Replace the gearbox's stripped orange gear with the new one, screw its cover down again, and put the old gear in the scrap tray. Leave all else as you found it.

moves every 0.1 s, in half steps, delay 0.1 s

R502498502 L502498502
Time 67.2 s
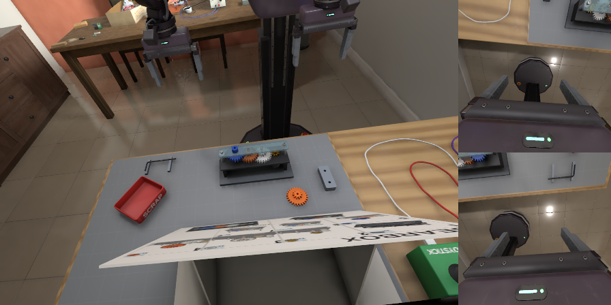C548 R458578392500600500400500496110e420498454 L552576393500600500400500496110e622485408

B503497499
B512489495
B523478491
B532468487
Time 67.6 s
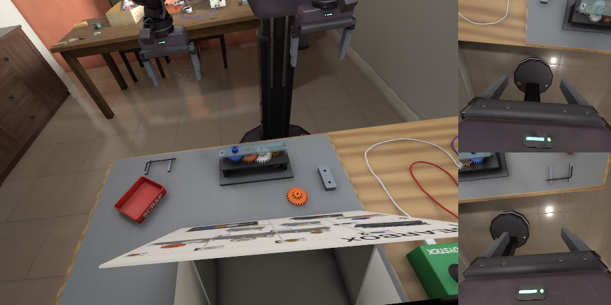C548 R454577390500600499400500497110e415497450 L548576389500600500400500498110e616485402

B538462484
B540461483
B538463484
B532468487
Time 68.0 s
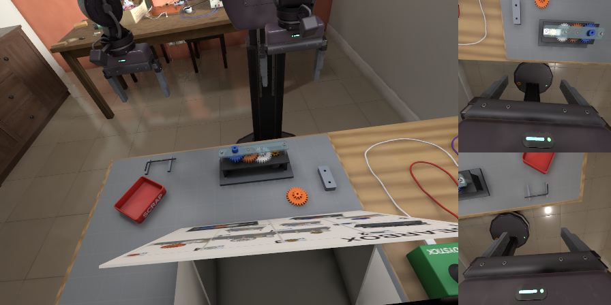C548 R431579375501600501400501502110e397497439 L525577369501600501400501502110e596485381

B524477490
B513488495
L509498506
hold
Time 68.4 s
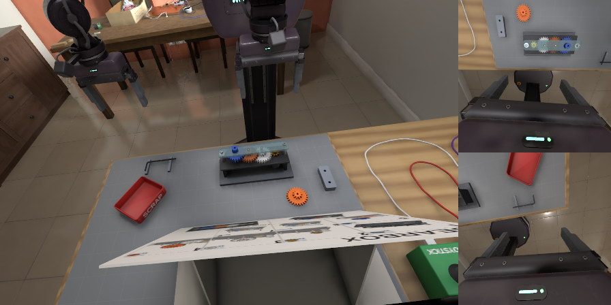C548 R423578370501600500400501504110e390498435 L517576363500600500400500504110e589485374

hold
hold
hold
hold
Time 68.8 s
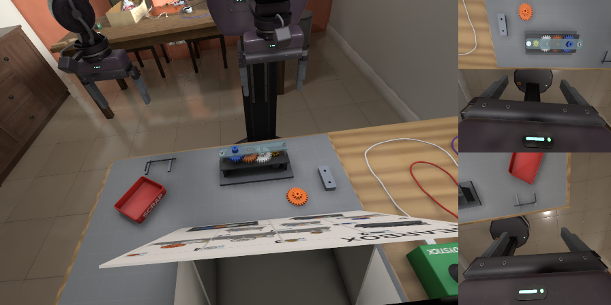C548 R424578371500600500400500504110e390497435 L518576364500600500400500504110e588485374

hold
hold
hold
hold
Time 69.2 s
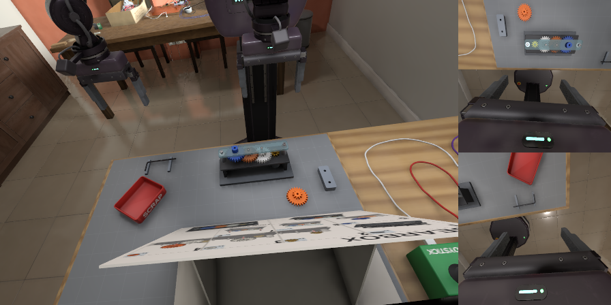C548 R424578371500600500400500504110e390497435 L518576364500600500400500504110e588485374

hold
R500500502
R499500504500502498500
R501500504498502498500
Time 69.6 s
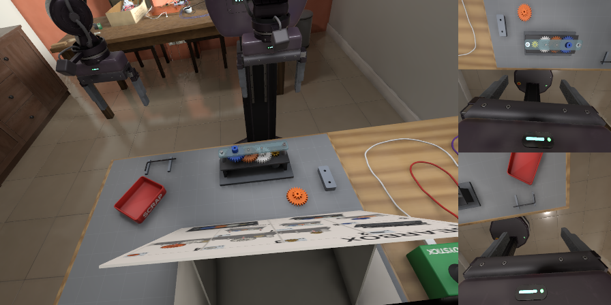C548 R423578371501600500400501505110e390498436 L517576363500600500400500504110e588485374

R501502504498502498500e499500506
R499504506499504496500e498502508
R499504506497506493500e497508514
R501506504498506491500
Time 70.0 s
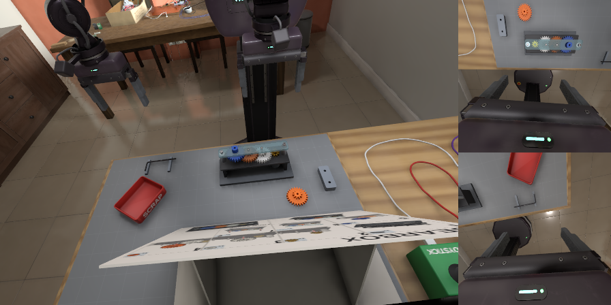C548 R423579371505600499400505508110e389500438 L518576364500600500400500504110e588485374

R503506505498504491500e496516509
R505508505498504491500
R509510504498504489500e494522511
R512514503499504487500e496520507
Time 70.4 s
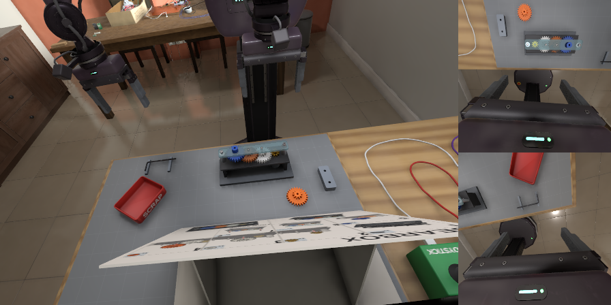C548 R424582372512599497401512511110e388506441 L518576364500600500400500504110e588485374

R516514501497504487500e496528507
R522514501497502485500e495536505
R529516498497500485500e494540501
R535518497497498485500e495544497
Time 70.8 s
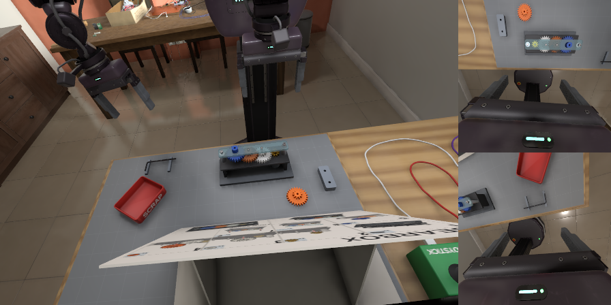C548 R428585371523597495404523512110e386512443 L518576364500600500400500504110e588485374

R542516495497496483500e496546491
R547514490497494483500e497548485
R552512489497492485500e498548479
R557512490497490485500e500548473
